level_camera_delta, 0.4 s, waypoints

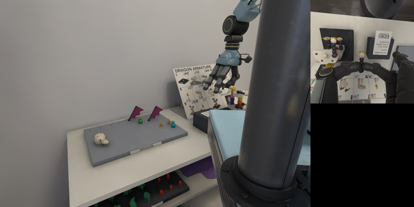R 340 218 822, -8 100 -3, -88 -8 -47, 2, tips 0 -16 158, 30 94 177, 0 10 160, -30 102 174. Camera 409, -1 34 94, 100 4 0

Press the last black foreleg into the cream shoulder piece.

R604496508500501499498t500507496i500501500m500486490r500506496
